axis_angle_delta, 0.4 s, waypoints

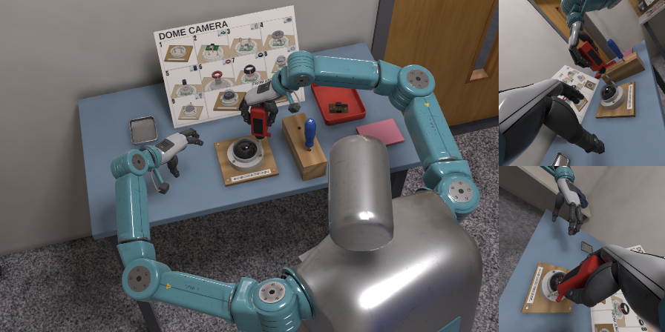R 594 -37 196, -1 1 -100, 71 71 -1, 36, tips 19 22 124, 23 73 125, 6 73 125. L 624 178 152, 14 -35 -93, -34 86 -38, 90, tips 15 6 124, 24 -99 126, 7 -99 125. Base. Camera -343 524 1487, 51 -28 -81, -53 -85 -4

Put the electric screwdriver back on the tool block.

right position: -0.1 0.1 0.9; rotation: -0.07 0.05 -1.00 1.0; gripper: 2.0; thumb: 1.0 2.9 -1.0; index: -0.2 -1.4 -0.3; middle: -0.1 -1.4 -0.5
left position: 0.0 0.0 0.1; rotation: -0.86 -0.51 -0.04 0.7; gripper: 9.0; thumb: 0.0 0.0 0.0; index: 0.0 0.0 0.0; middle: 0.0 0.0 0.0
base: 0.0 0.0 0.0
